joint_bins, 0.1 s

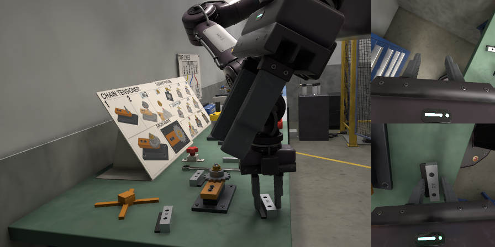R joints 72 3 -119 99 -62 -23 102, 273 25 18, 0 0 -100, -99 12 0, 33. L joints -4 127 -23 137 -24 -13 -48, 412 351 252, 50 0 -87, 0 -100 0, 48. Torso joints 879. Base. Camera 468 627 319, -5 -98 -18, -99 7 -8

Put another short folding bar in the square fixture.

128 128 128 128 128 128 128 18 128 128 128 128 128 128 128 111 128 128 128 128
